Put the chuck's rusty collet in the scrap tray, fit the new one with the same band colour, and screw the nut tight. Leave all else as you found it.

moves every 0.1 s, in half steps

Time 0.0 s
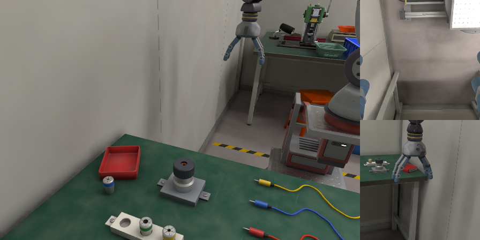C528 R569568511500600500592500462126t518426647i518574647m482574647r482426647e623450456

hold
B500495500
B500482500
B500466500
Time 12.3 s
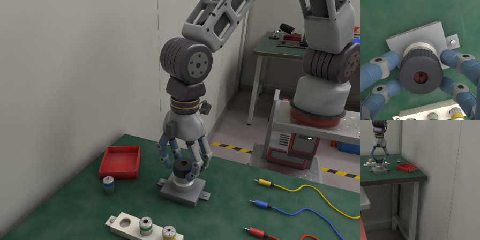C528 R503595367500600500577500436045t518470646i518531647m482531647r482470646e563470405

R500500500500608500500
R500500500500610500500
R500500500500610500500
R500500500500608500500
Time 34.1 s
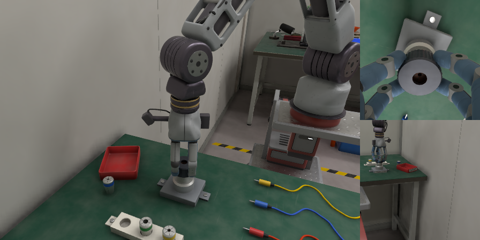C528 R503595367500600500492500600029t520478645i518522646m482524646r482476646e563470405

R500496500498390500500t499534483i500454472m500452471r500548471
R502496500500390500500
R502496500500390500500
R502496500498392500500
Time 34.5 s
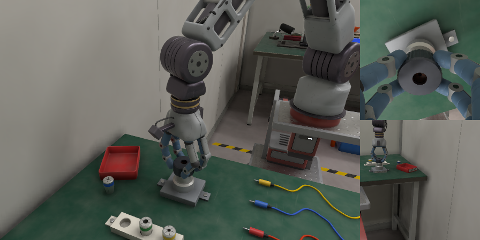C528 R503595366500600500423500564028t520478645i518522646m482523646r482476646e563470405

R500496502498392500500
R500496502500390500500
R500496502500390500500
R502496500500390500500
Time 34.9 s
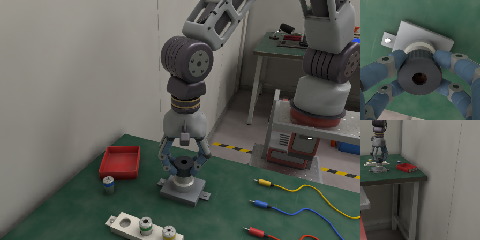C528 R503595366500600500400500500028t520478645i518522646m482523646r482476646e563469405

R500496502498392500500
R500496502498392498500
R500496502500390498500
R500496502500390500500
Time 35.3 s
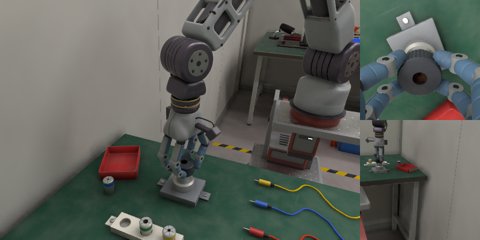C528 R503595366500600500437500423028t520478645i518522646m482523646r482476646e563469405

R500494502500390500500
R500494502500392500500
R500494502500392500500t498532483i501454471m501453471r501547471
R500494502500390500500
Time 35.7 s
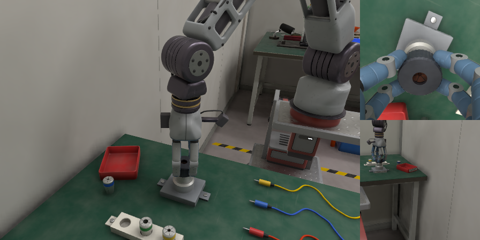C528 R503595366500600500500500400028t520479645i518522646m482523646r482476646e563469406

R498494502500390498500
R498494500500392498500
R500498500500392500500
R500498500498390500500i501454471m501453471r501548471
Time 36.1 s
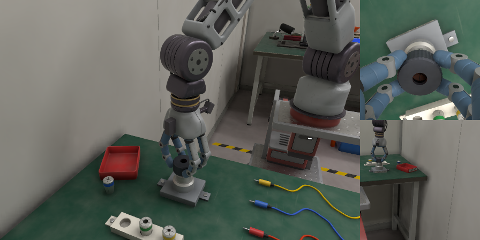C528 R503594367500600500578500437028t520478645i518522646m482523646r482476646e563469406

R500498500498390500500i501454471m501453471r501548471
R500498500500390500500t498532483i501454471m501453471r501547471
R500498500500392500500i501454471m501453471r501547471
R500498500500392500500i502454471m502453471r501547471
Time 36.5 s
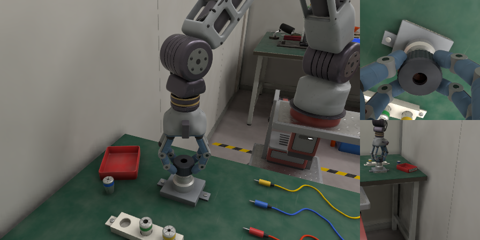C528 R503594367500600500599500511028t520478645i518522646m482523646r482476646e563469406

R500498500500414500500i502454471m502453471r502547471
R500498500500456500500i502454471m502453471r502547471
Ri502454471m502453471r502547471
R500500500i502454471m502453471r502547471
Ri502454471m502453471r502547471
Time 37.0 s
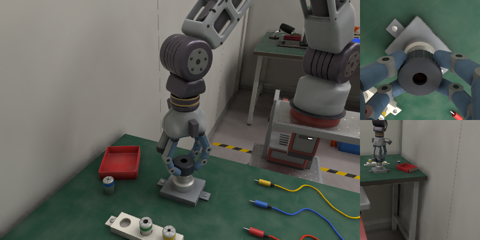C528 R503594367500600500592499539028t520478645i518522646m482523646r482476646e563469406

R500490500i502454471m502453471r502547471
R500474500i502454471m502453471r502547471
R509460511i502454471m502453471r502547471
R522454531500502500500t498527487i502460478m502459478r502541478
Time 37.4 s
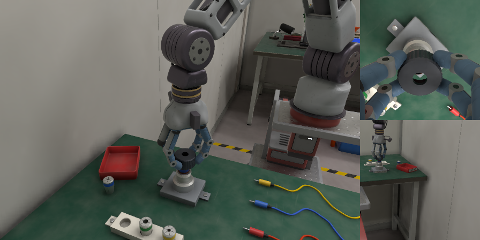C528 R504588368500600500592500539028t520478645i518522646m482523646r482476646e565467407

R539464556500504500500t498526488i502462479m502460479r502540479
R552482576500506500500t498529486i502458476m502456475r502544475
R552514578t498533483i502454471m502452470r502548471
R544548563500504500500i502454471m502452470r502548471
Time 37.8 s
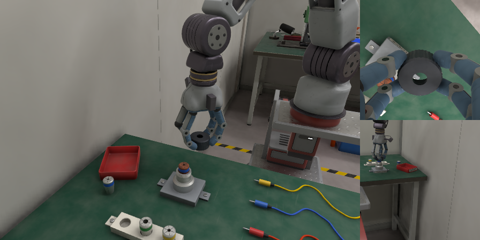C528 R514588383500600500593500536028t520478645i518522646m482524646r482476646e574459416

R527578540500504500500i502454471m502453471r502547471
R514592518500506500500i502454471m502453471r502547471
R503586505i502454471m502453471r502547471
R500564500i502454471m502453471r502547471
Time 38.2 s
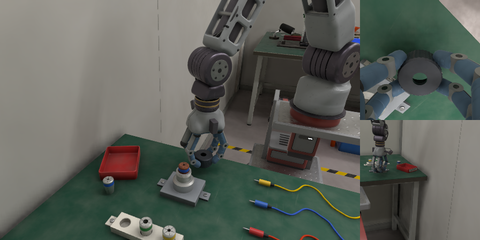C528 R517605387500600500594500533028t520478645i518522646m482524646r482476646e566464413

R498540500500502500500i502454471m502453471r502547471
R500526500i502454471m502453471r502547471
R500516500i502454471m502453471r502547471
Ri502454471m502453471r502547471
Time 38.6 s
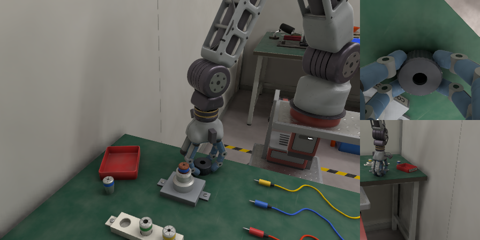C528 R517611386500600500595500532028t520478645i518522646m482524646r482476646e562468411

Ri502454471m502453471r502547471
Rt498532483i503454471m503453471r503547471
Ri503454471m503453471r503547471
R500502500t499517493i502474489m502473489r502527489
Rt501500500i500499500m500499500r500501500
Rt500499500i500500501m500500501r500500501
Ri500499500m500501500r500501500
Rt499500500i500500499r500501500
Ri500500499r500500499
Rt500496500i500504500m500504500r500496500
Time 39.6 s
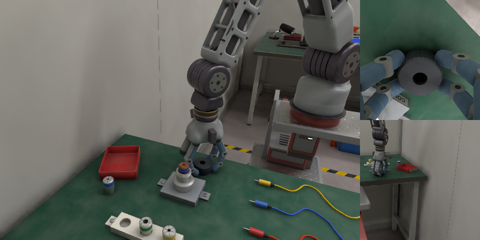C528 R517611386500600500595500532034t520475646i518525646m482526646r482474647e562468411

Rt499494500i500506500m500505500r500495500
Rt499493500i500507500m500506500r500494500
Rt499497500i500504500m500502500r500497500
R500488500i500501500r500499500
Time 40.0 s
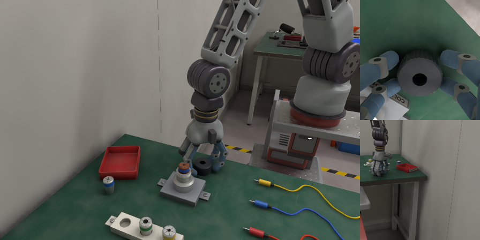C528 R517611386500600500595500532047t519469646i518532646m482532646r482468646e561468411

R500470500t500501501i500499501
R500446500
R500426500r500501500
R497414494
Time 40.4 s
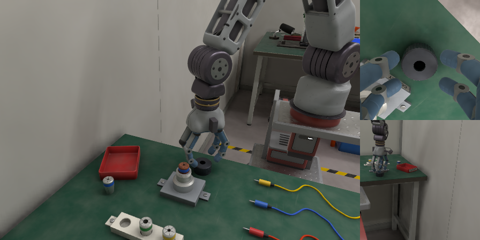C528 R517601387500600500595500532046t519469647i518531647m482531646r482469646e568463414

R491410481
R479428459
R467460433
R457490417
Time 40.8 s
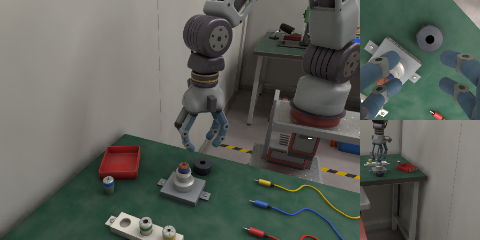C528 R513586378500600500595500532045t519470647i518531647m482531646r482469646e573460415

R456502411
R462516426
R476534452
R487542478
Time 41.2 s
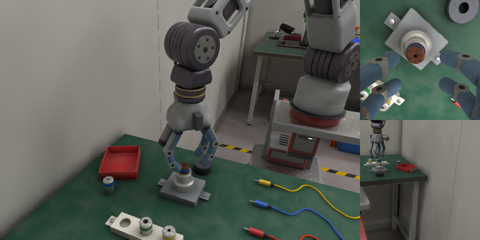C528 R505589364500600500595500532045t519470647i518531647m482531646r482469646e566467405

R495540491
R500528498
hold
hold
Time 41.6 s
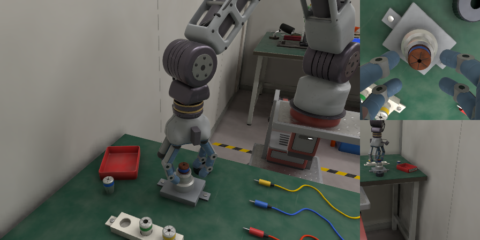C528 R505595362500600500595500532045t519470647i518531647m482531646r482469646e563470403

hold
Rt500504500i500496500m500497501r500503501
Rt500508500i500493500m500494501r500506501
Rt500510500i500490500m500491500r500509500
Rt500511500i500489500m500489500r500511500
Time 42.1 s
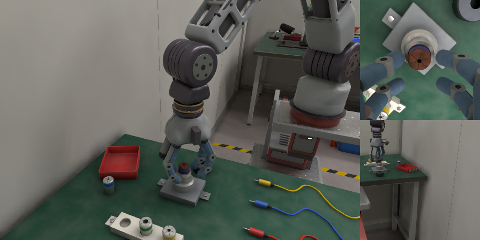C528 R505595362500600500595500532035t519475647i518526647m482527647r482473647e563470403

Rt500506500i500489500m500489500r500512500
Rt500501500i500494500m500495500r500506500
Ri500499499m500495499r500505499
Rt500516494i500480491m500483492r500518492
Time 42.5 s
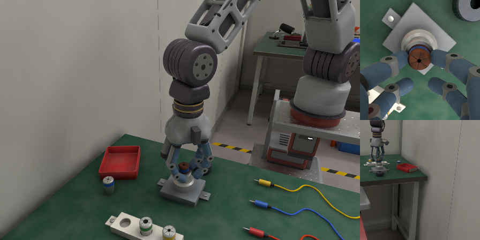C528 R505595362500600500595500532023t519480647i518519648m482517647r482484647e563470403

Rt500529486i500464480m500467481r500533481
Rt500536480i500454469m500461473r500539472
R500490500t500533481i500455471m500470480r500530479
R500474500t500531483i500456473m500472482r500528481
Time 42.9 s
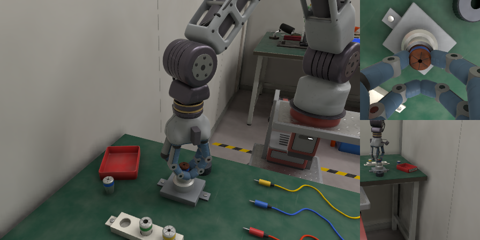C528 R505595362500600500595500532018t519483646i518518646m482505641r482496642e564470403

R498458502t500530484i500458475m500474484r500527483
R493448505t500529485i500459476r500526484
R472452516500502500500t500528485i500460476m500475485r500525484
R441474532502508500500t499527486i500461478m500476486r500524485
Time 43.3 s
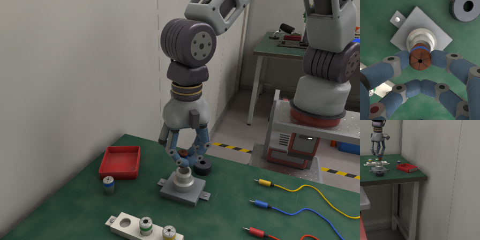C528 R502586364500600500595500532018t519483646i518518647m482505642r482495642e566467407

R415496547502512500500i500462479m500477487r500523486
R406508552500512500500t500526487m500478487
R404512553500512500500i500463480r500522486
R404514553500512500500t500525488m500479488r500522487
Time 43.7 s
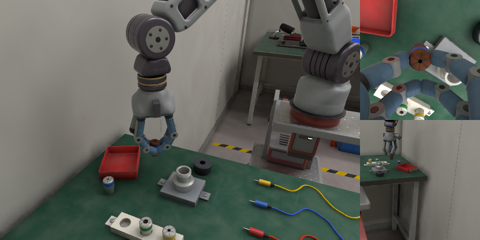C528 R483586374500600500597500524019t518483646i518518647m482505642r482495642e555473410

R404514551500512500500t500525488i500464481r500521487
R404514551500512500500
R415512547500510502500
R434510537500508502500
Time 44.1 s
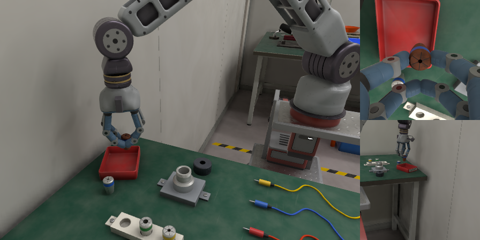C528 R464589385501600500599499515019t518483646i518518647m482505642r482495642e543484414

R461504523
R483502510
R496498501
hold
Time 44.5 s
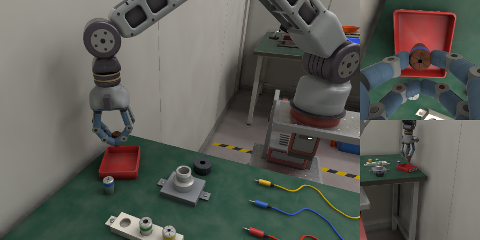C528 R459590388500600500599500514019t518483646i518518647m482505642r482495642e540487416

hold
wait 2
R502500498t500524488i500465481m500480488r500520488
hold
hold
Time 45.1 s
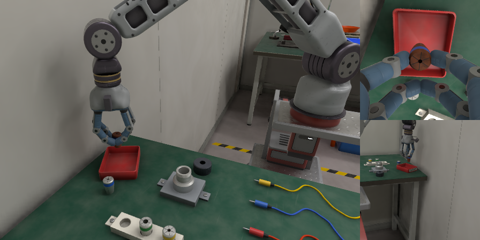C528 R459590387500600500599500514019t518483646i518518647m482505642r482495642e540487415

Rt500525488i499464481r500521488
hold
R500502500
R500516500
R500532500
R500548500
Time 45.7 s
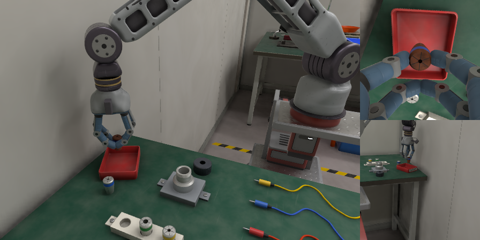C528 R459592387500600500599500514019t518483646i518518647m482505642r482495642e539488415

R500554500
R500546500
R500530500t500524489i499465482r500520488
R498518500
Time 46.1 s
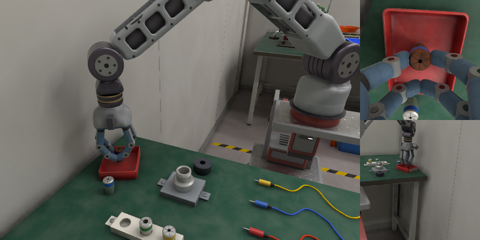C528 R459603387500600500599500514019t518483646i518518647m482505642r482495642e536492414

R500516500
R500510500
hold
R500502500i499466482m500481489
hold
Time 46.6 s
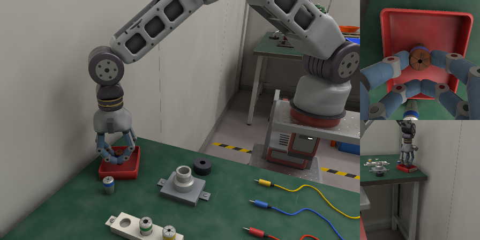C528 R459605387500600500599500514019t518483647i518518647m482505642r482495642e536493414

Rt500518492i499473488m500485492r500515492
R500502500500502500500t500506498i500490497m500495498r500505498
Rt500499500i500500501m500500501r500500501
R500502500500500500500i500501500m500501500r500499500
hold
Rt500500499i500501500m500500499r500500499
Rt500498500i500502500m500502500r500498500
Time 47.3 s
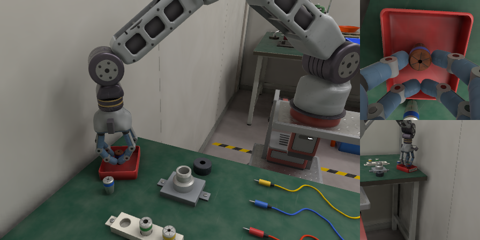C528 R459605387500600500599500513023t518481647i518520647m482507643r482493643e536493414

Rt500493500i500506499m500510501r500490501
Rt500492500i500507499m500513502r500486502
Rt500496500i500504500m500513503r500487503
Rt500501500i500500501r500491502
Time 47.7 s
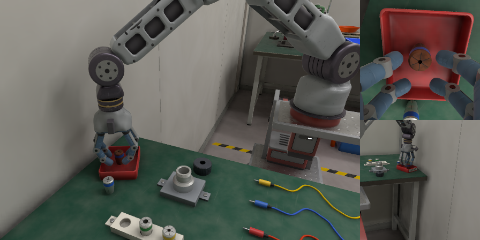C528 R459605387500600500599500513037t518474647i518526647m482521645r482479646e536493414

Rt500502500i500499500m500505502
R500496500
R500482500
R500464498m500501500r500499500
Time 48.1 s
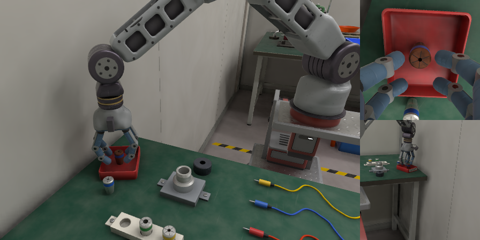C528 R459603387500600500599500513034t518475647i518525646m482524647r482476646e536492414

R499444490500498500500
R499436478500496500500
R499448449500494500500
R499472421500492500500
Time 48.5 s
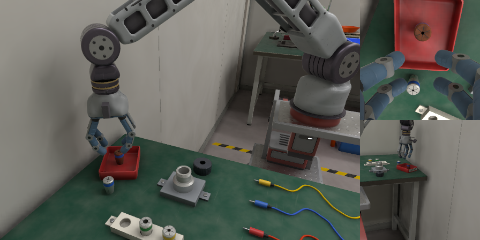C528 R459592382500600500599500516034t518475647i518525646m482524647r482476646e539489412

R499490403500492500500
R499498407500492500500
R499500423500494500500
R497500447500496500500
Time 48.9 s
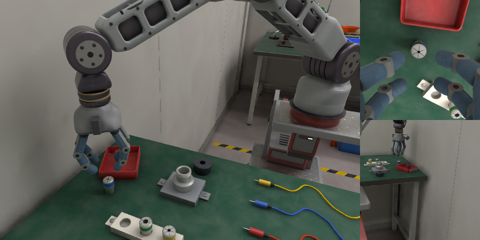C528 R458591364500600500598500521034t518475647i518525646m482524647r482476646e539496403

R498500471
R499500492500498500500
hold
hold
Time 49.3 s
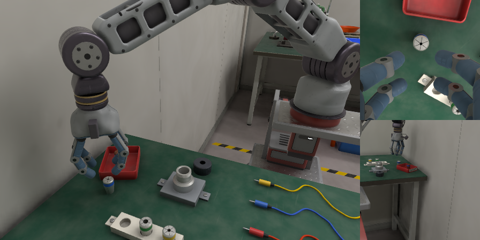C528 R458590360500600500597500522034t518475647i518525646m482524647r482476646e538498401

R502524502
R501546504
R501558504
R502552502
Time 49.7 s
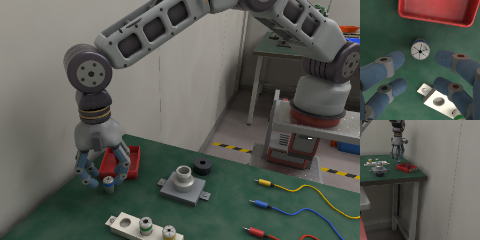C528 R458599361500600500597500523034t518475647i518525646m482524647r482476646e537500400

R502544500
R500534500
R500520500
hold
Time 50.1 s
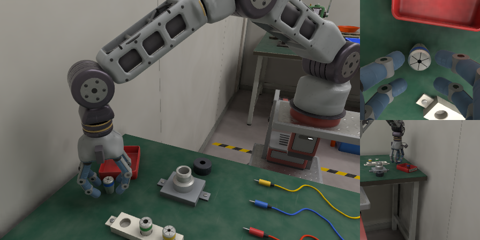C528 R459606361500600500597500523034t518475647i518525646m482524647r482476646e536503400

hold
Rt500502500i500499500m500498500r500501500
Rt500505500i500495500m500495500r500504500
Rt500508500i500492500m500492500r500508500
Rt500505500i500490500m500495500r500510500
Rt500505500i500495500m500495500r500504500
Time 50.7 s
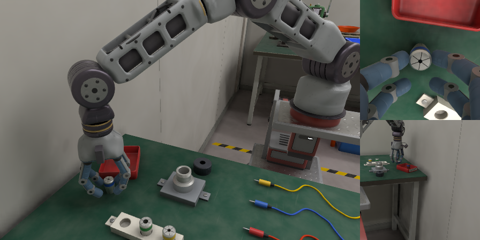C528 R459606361500600500597500522023t518481647i518520647m482518647r482482646e536503400

Rt500500499i500501500m500496500r500504500
Rt500515494i500481492m500482492r500517493
Rt500527486i500462479m500466480r500533480
R500498500t500535479i500452466m500460469r500540469
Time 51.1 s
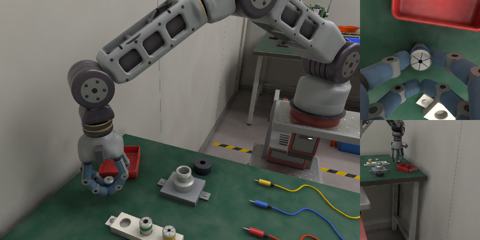C528 R459606361500600500597500523019t518483646i518518646m482505642r482495642e536503400

R500482500t500533480i500453468m500468476r500532476
R500462500t500533481m500468478r500531478
R500440500t500533481i500453467m500468477r500532477
R504428501t500534480i500452466m500467476r500533476
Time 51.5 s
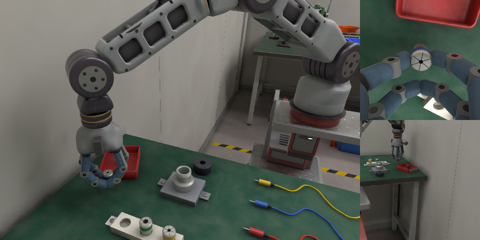C528 R459599361500600500597500522018t518484645i518518646m482504641r482495641e537500400

R522422501
R548426501t500533481i500452468m500468477r500532477
R579452501
R598482504t500532482i500453469m500469478
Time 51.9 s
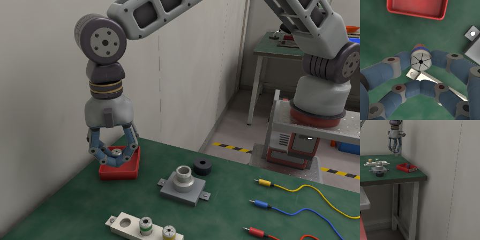C528 R465585361499600500597501522018t518484645i518518646m482504641r482495641e546486403

R608500505
R609502503r500531478
R609502503
R602500504
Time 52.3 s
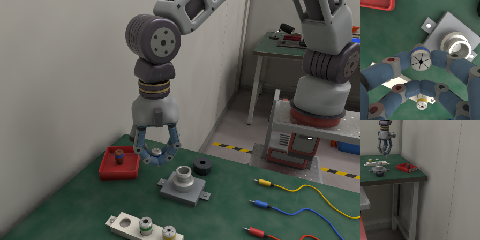C528 R491585362499600500597501523018t518484646i518518646m482504641r482495641e560472405

R584500504
R560502502
R530500500
R510500499
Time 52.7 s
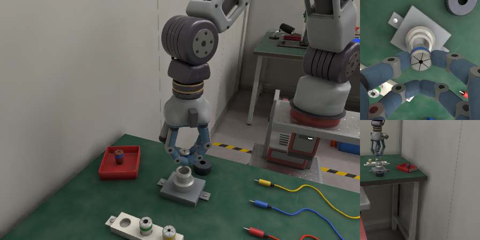C528 R504585362499600500597500522018t518484646i518518646m482504641r482495641e567466406

hold
hold
R498512500
R498526502
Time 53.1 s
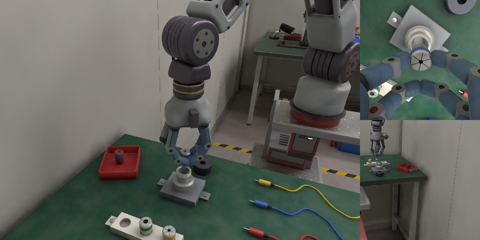C528 R504586362500600500597500523018t518484646i518518646m482504641r482495641e567467406

R498530502
R498524500
R500522500
R500522500
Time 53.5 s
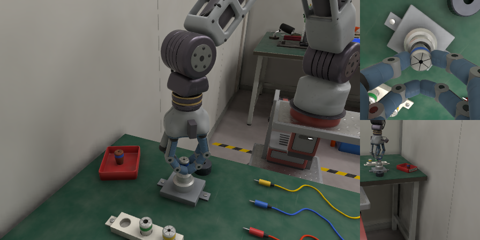C528 R504592362500600500597500523018t518484646i518518646m482504641r482495641e564469404

R500522500
R500520500
R500512500
R500504500
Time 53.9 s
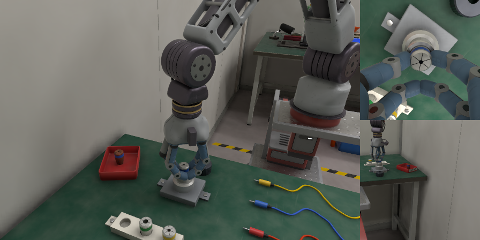C528 R504596362500600500597500523018t518484645i518518646m482504641r482495641e563471403

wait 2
Rt500517493i500473488m500483491r500517491
Rt500501500i500499500m500499500r500501500
Rt500499500i500500501m500501500r500499500
Ri500501500
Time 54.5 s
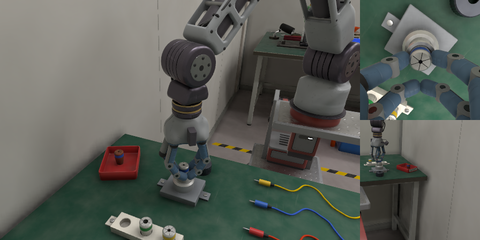C528 R504595362500600500597500523022t518481646i518520646m482507642r482493642e563471403

Rt500500499m500500499
Rt500500499i500501499r500500499
Rt500496499i500505500m500504500r500496500
Rt500490500i500509500m500514503r500486503
Rt500487501i500511501m500520504r500481504
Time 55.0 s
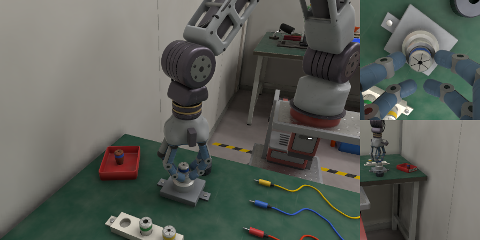C528 R504596362500600500597500523032t518477645i518524646m482511643r482488643e563471403

Rt500488501i500511500m500520503r500480503
Rt500494501i500506500m500514502r500486502
Rm500508501
Rm500504501r500496501
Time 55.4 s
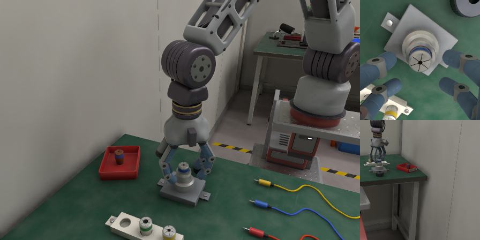C528 R504596362500600500597500523052t518466647i518534647m482532646r482468647e563471403

Rr500498500
R500490500
R500472500m500501500
R506458513
R519452535500496500500
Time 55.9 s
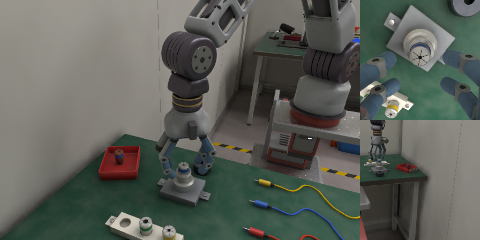C528 R504592362500600500597500523052t518466647i518534646m482533647r482467646e565468405

R532460559500494500500
R544480579500492500500
R546508587500492498500
R543530581500492498500
